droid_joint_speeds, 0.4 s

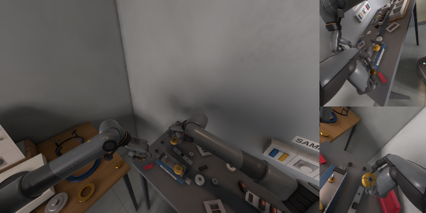R joints 48 40 -52 107 52 -64 18, 575 3 116, 0 0 -100, 65 76 0, 23, tips 16 19 123, 26 73 125, 6 45 64, -13 42 57. L joints 6 61 -15 138 77 -71 -19, 419 156 121, 0 -1 -100, -33 95 -1, 4, tips 17 -31 107, 25 -58 109, 6 -44 66, -13 -41 58. Torso joints 693. Base. Camera 138 16 619, 83 15 -54, 18 -98 0

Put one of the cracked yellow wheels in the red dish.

[0.25, -0.16, 0.03, -0.78, 0.09, 0.17, -0.11, 0.91, 0.000, 0.000, 0.000, 0.000, 0.000, 0.000, 0.000, 0.000, 0.000, 0.000, 0.000, 0.000, 0.00, 0.00, 0.00, 0.00, 0.00, 0.00, 0.00, 1.00, 0.000, 0.000, 0.000, 0.000, 0.000, 0.000, 0.000, 0.000, 0.000, 0.000, 0.000, 0.000, 0.001, 0.000, 0.000, 0.000]
